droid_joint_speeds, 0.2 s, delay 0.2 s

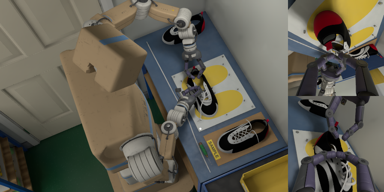R joints 8 0 -62 77 17 -16 64, 385 101 85, 69 61 -39, 70 -45 55, 0, tips 0 -7 130, 0 6 130. L joints 65 33 -85 73 -56 16 -85, 405 139 111, -8 -60 -79, 86 -44 25, 9, tips 0 14 145, 0 -12 145. Torso joints 620. Base. Camera 51 -580 1660, 5 43 -90, 92 -37 -12

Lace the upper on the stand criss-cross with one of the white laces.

[0.00, 0.00, 0.00, 0.00, 0.00, 0.00, 0.00, 1.00, 0.000, 0.000, 0.000, 0.000, 0.000, 0.000, -0.15, 0.10, 0.11, 0.10, 0.09, -0.03, 0.25, 0.87, 0.000, 0.000, 0.000, 0.000, 0.000, 0.000, 0.000, 0.000, 0.000, 0.00]
